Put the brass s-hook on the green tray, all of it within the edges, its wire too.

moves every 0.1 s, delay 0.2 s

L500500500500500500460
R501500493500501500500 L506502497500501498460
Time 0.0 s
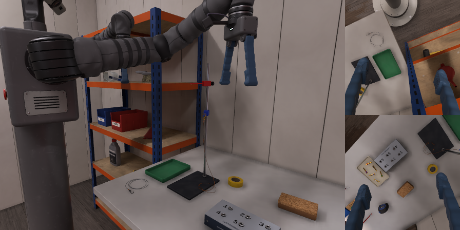C511 R546503396500600500478500597124e490470448 L446504481500600500478500597124e399448549

R502501483500503500500 L516506493500503494460
R504501469500506500500e513493483 L529511487500505490460
R506502458500509500500e518492476 L539515483500507486460
R508502450500511500500 L547517479500508483460
R509503445500511500500 L552519477500509481460
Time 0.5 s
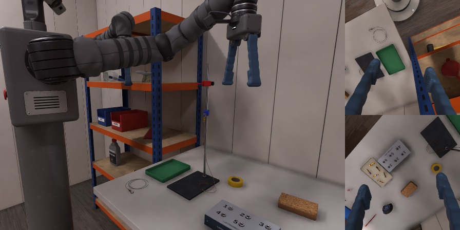C511 R547503391500600500481500598124e492470446 L451505479505600500480501598084e401449548

R509503442500512500500 L555520476499510479469
R508502441500512499500 L556520475499510479500
R508502441500512499500 L556519475499510478500
R508502440499512499500 L555519474499510479500e522527490
R509503440499512500500 L555519475500510478500e521530491
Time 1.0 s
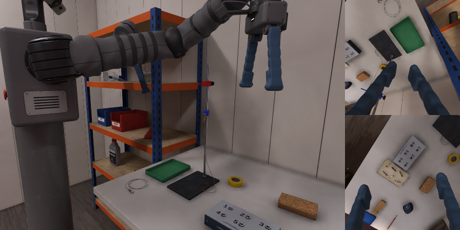C511 R550504366500600501499499600124e503468430 L474514468533594497495505600024e411455544

R509503441499512500500 L555519475500511478500
R508503441500512500500 L556520474500511478500
R508503441500512499500e512497448 L556519474499511479500
R508502445500511499500e508495451 L555520474499510479500
R507502451499510499500 L555519475499510479500
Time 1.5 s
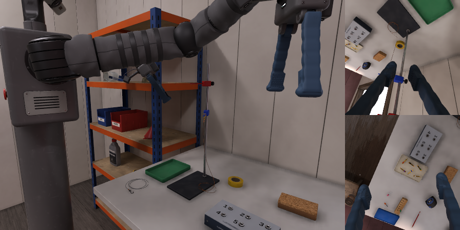C511 R554505341499600500516500599124e512470409 L498522457559580490512504599024e420466539

R506501461499508499500 L551520478499508482500
R504501471499506499500 L545521481500506486500
R502501482 L536520486500504491500
R501501491500502499500 L527518491
L518513495
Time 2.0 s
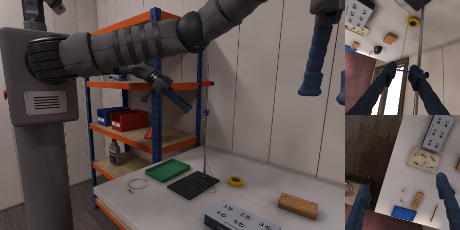C511 R556506323499600500529500596124e514469390 L519531448574564481524501597024e427481532

hold
hold
L501501500
hold
hold
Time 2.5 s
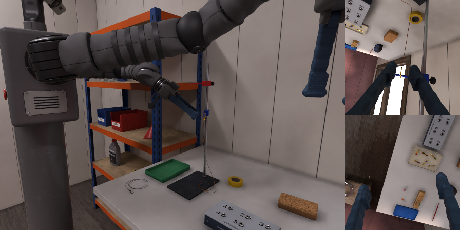C511 R557506321500600500530500595124e515469388 L525535446576562480526500597024e430487529

L507505498
L515510496e505513491
L519514495e507516487
L519514495e506515487
L514511496e505510490
L510508497e503506493
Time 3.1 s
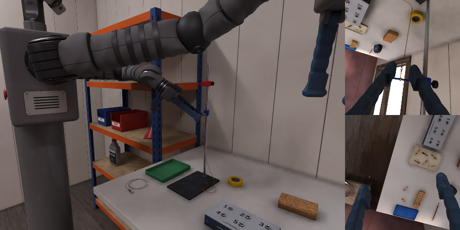C511 R557506322500600500530500595124e515469388 L529538445576562480526500597024e431490526

L506504498
hold
hold
L500500500500500499476
hold
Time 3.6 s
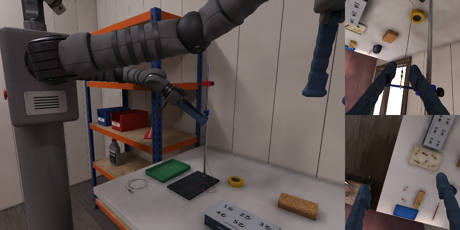C511 R557506322500600500530500595124e515470388 L533541444576562480526500597024e433492523

hold
hold
hold
hold
hold
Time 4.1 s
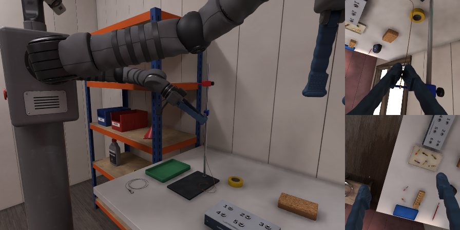C511 R557506322500600500530500595124e515469388 L533541444576561480526500597002e433493523

hold
L499499498
L498498495
L496498488
L495499482
L493500476
L491498472
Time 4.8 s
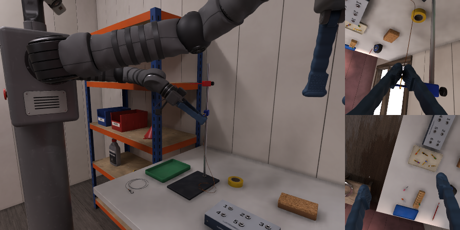C511 R557506322500600500530500595124e515469388 L532540442576561480526500597002e433492522

L490490471
L490479471500499500500
L489467473
L488459475500498501500
L488450481500496501500
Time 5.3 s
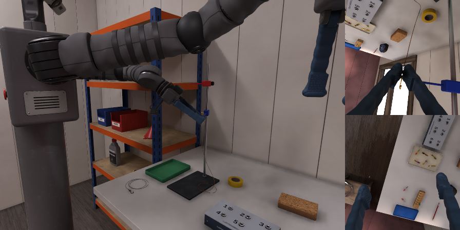C511 R557506322500600500530500595124e515469388 L528536430577561480525500597002e436489515

L488443486500494501500e500447484
L489437493500493500500
L489434498500492500500
L489433502500492500500
L489434504500491500500
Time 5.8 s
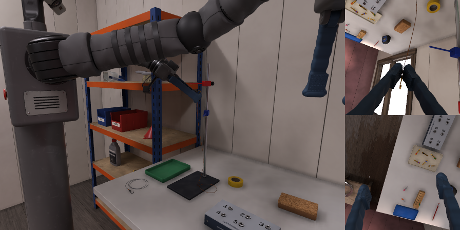C511 R557506322500600500530500595124e515469388 L524514424578562486518500598002e437471509

L487434508500490500500e487456491
L485436513500489500500
L482441524500487500500
L479448534500485500500
L475457544500483500500
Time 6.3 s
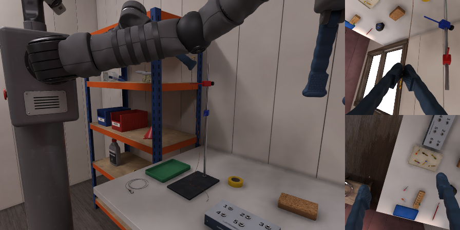C511 R557506322500600500530500595124e515469388 L518486427579562496504500600002e432451505

L473464551501481500500e473465514
L472469556501480501500e472469516
L472473558500478501500
L473478556500477501500
L475484553500476500500
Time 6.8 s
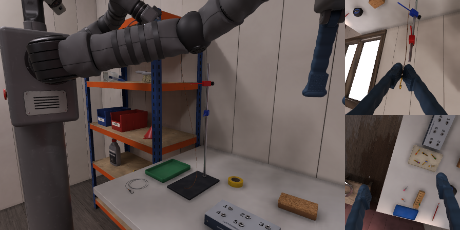C511 R557506322500600500530500595124e515469388 L509470444578561514482500598002e421435510

L479490547501477500500
L482495542501477500500
L485499535501479501500e491487493
L487500530500480501500
L489501526500482501500
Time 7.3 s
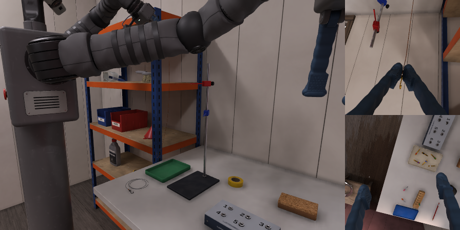C511 R557506322500600500530500595124e515469388 L498463467568561540449500586002e411425513

L491501523500484500500
L492501519501487500500
L493501516500489500500
L494501513500491500500
L495501511500493500500
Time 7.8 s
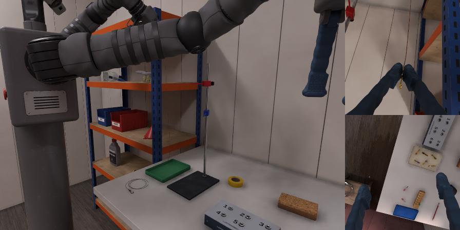C511 R557506322500600500530500595124e515469388 L494463477557562554431500573002e409421510

L496501508500495500500
L498501505500496500500
hold
L500500501
hold
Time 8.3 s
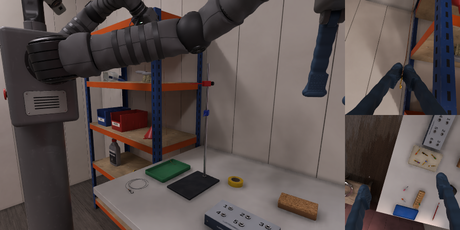C511 R557506322500600500530500595124e515469388 L492464481551562560424500565002e408420508

hold
hold
hold
hold
hold
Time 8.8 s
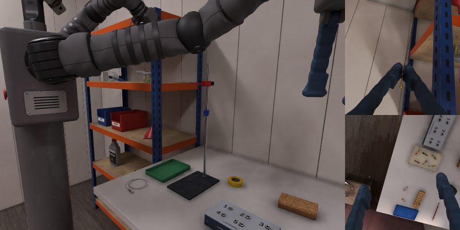C511 R557506322500600500530500595124e515469388 L492464481551562560424500565002e408420508

hold
hold
hold
hold
hold
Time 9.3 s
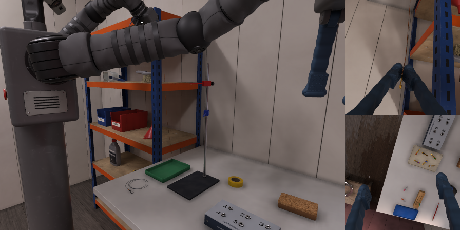C511 R557506322500600500530500595124e515469388 L492464481551562560424500565002e408420508

hold
hold
hold
hold
hold
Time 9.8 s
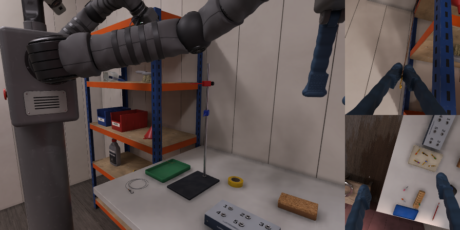C511 R557506322500600500530500595124e515469388 L492464481551562560424500565002e408420508

hold
hold
hold
hold
hold
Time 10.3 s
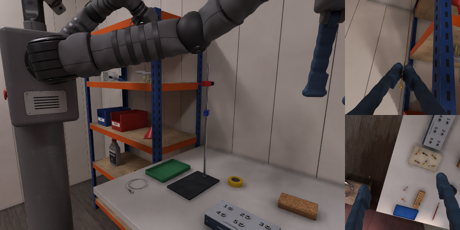C511 R557506322500600500530500595124e515469388 L492464481551562560424500565002e408420508

hold
hold
hold
hold
hold
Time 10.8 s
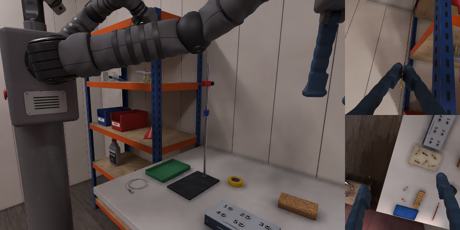C511 R557506322500600500530500595124e515469388 L492464481551562560424500565002e408420508

hold
hold
hold
hold
hold
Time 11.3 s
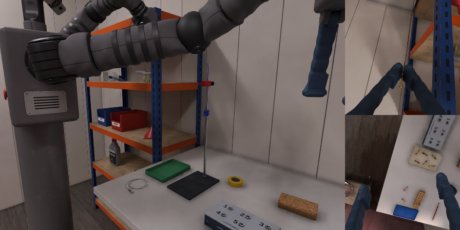C511 R557506322500600500530500595124e515469388 L492464481551562560424500565002e408420508

hold
hold
hold
hold
hold
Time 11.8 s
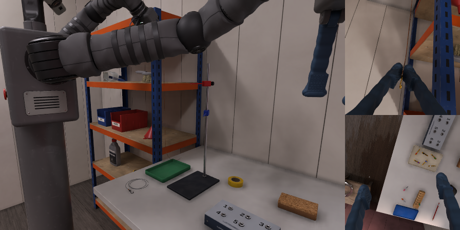C511 R557506322500600500530500595124e515469388 L492464481551562560424500565002e408420508

hold
hold
hold
hold
hold
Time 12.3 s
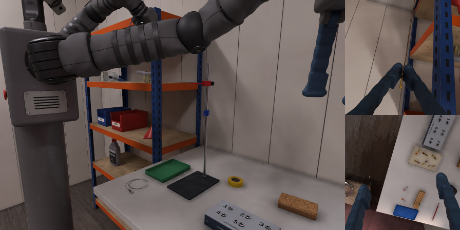C511 R557506322500600500530500595124e515469388 L492464481551562560424500565002e408420508

hold
hold
hold
hold
hold
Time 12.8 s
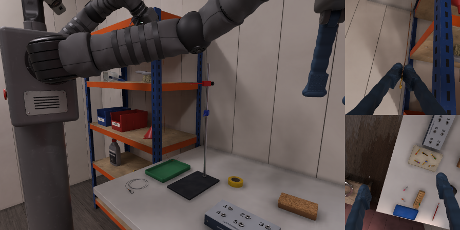C511 R557506322500600500530500595124e515469388 L492464481551562560424500565002e408420508

hold
hold
hold
hold
hold
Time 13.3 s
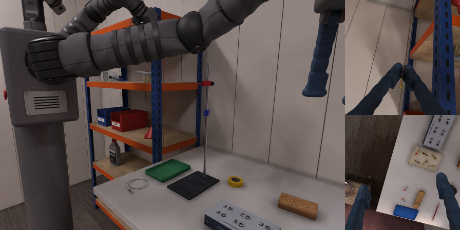C511 R557506322500600500530500595124e515469388 L492464481551562560424500565002e408420508

hold
hold
L500509500
L500517499
L501525499e511511504
L502527498e512513504
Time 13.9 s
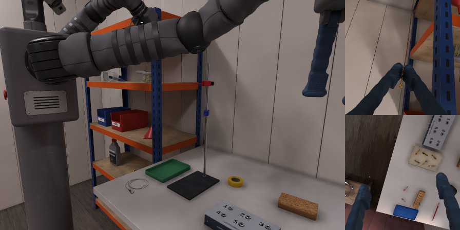C511 R557506322500600500530500595124e515469388 L492464481551562560424500565002e408420508

L505527496
L508527493
L512527490
L514529488
L515531488
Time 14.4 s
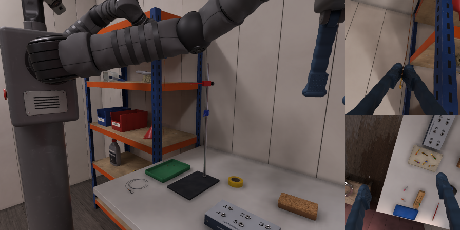C511 R557506322500600500530500595124e515469388 L493475480551562560424500564002e413425509

L514534487
L512537489e521523493
L509541492
L505546495
L502550497
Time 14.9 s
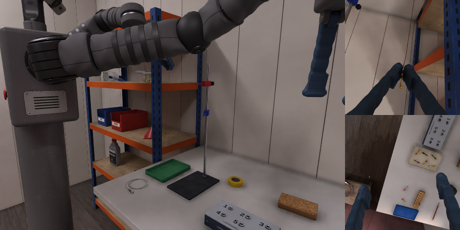C511 R557506322500600500530500595124e515470388 L499487475551562560423500564002e421432504

L499556497499501501500e518530503
L497560496497501502500e518534504
L495564494495500504500e519539505
L493566492494500505500e518541505
L492568491493500506500e517544506
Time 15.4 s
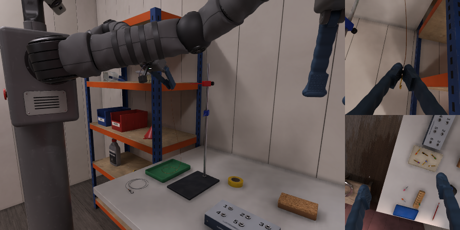C511 R557506322500600500530500595124e515469388 L500510473551562560424500565002e429444504

L491569492493500506500e515545507
L492569492492500506500e513547508
L492569492492500507500e511549508
L494568493491501507500e508550509
L495568495491501507500e505551510
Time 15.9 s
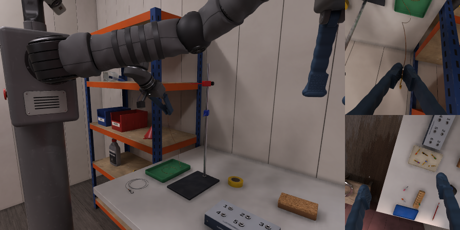C511 R557506322500600500530500595124e515469388 L497539470545571554423500564002e436462506

L497565497491501506500e503550510
L498563499492500506500e500549509
L499559499492500506500e498547508
L499556500492500506500e497544508
L500552501492501506500e495541508
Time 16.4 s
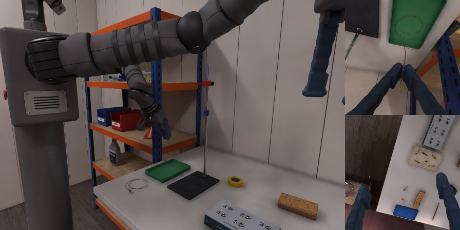C511 R557506322500600500530500595124e515469388 L495567468537581545424500565002e438483509

L500549502492501506500e493539509
L500545504491500507500
L500540506491500507500
L501535509492500506500
L501531509492500505500
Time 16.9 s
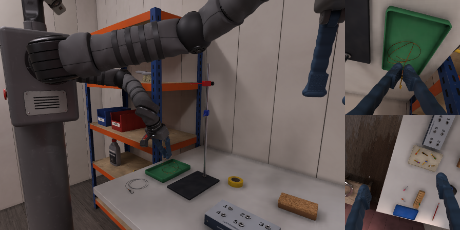C511 R557506322500600500530500595124e515469388 L495589468529589535424500565002e436500512

L501527509493500505500
L501522508494500504500
L501514505
hold
hold
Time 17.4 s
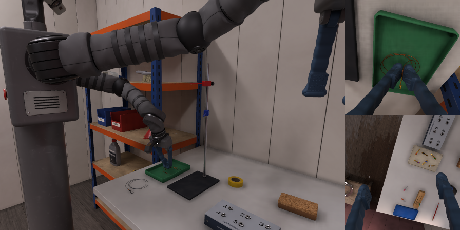C511 R557506322500600500530500595124e515469388 L496602472521594525423500564002e433510516

hold
L500500500500500501500
hold
hold
hold
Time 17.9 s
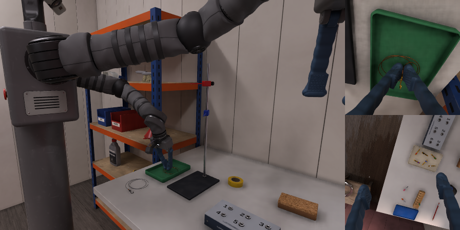C511 R557506322500600500530500595124e515469388 L496604473520595524424500565002e432511516

L500504500
L500507500500500500530
hold
hold
hold
hold
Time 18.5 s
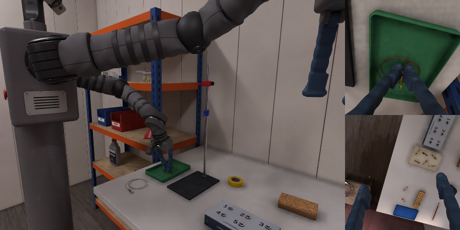C511 R557506322500600500530500595124e515469388 L496605473520595524424500564004e432512516

hold
hold
L499495499
L497487497
L495476494
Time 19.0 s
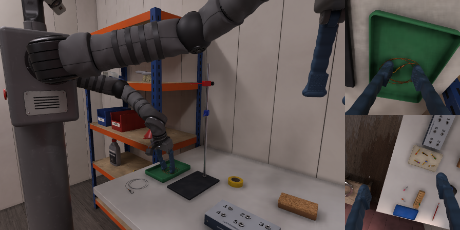C511 R557506322500600500530500595124e515469388 L496605473520595524424500565036e432512516

L493466492e503480506
L491458490e503475507
L490454489e504472506
L491457489
L493465491
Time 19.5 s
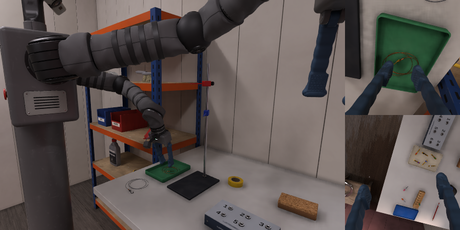C511 R557506322500600500530500595124e515469388 L494597471520595523424500565036e433506518

L495478494
hold
hold
hold
hold
